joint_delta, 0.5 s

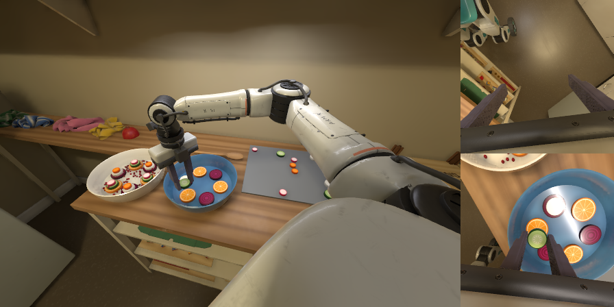R joints 96 37 -97 90 -85 87 49, 506 -189 939, 0 0 -100, 6 -100 0, 40. L joints 14 136 3 93 137 -104 5, 304 447 1235, 0 0 -100, 0 100 0, 128. Torso joints 363. Base. Head -43 38. Camera 133 -59 1345, 58 -54 -61, -68 -73 0

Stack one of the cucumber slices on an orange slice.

R480506494508483475502499 B500500500 E500500
